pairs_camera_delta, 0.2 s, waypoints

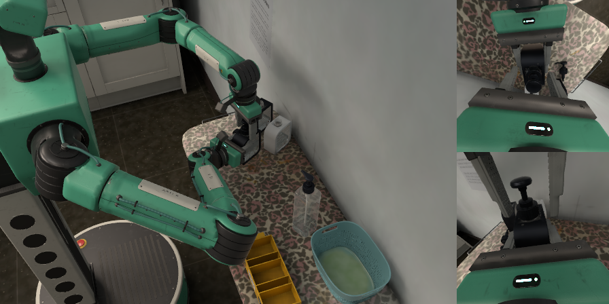R 63 -42 1466, 69 -40 60, 72 48 -51, 50. L 56 -72 1424, 6 69 72, -51 -60 62, 64. Base. Camera 1882, -6 -69 -72

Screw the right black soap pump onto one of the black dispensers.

R: position x=+0 y=+0 z=+0 grip=-10 | L: position x=+0 y=+0 z=+0 rotation rx=+0.0 ry=+0.1 rz=+0.1 | base forward=+0 left=+0 turn_left=+0.0
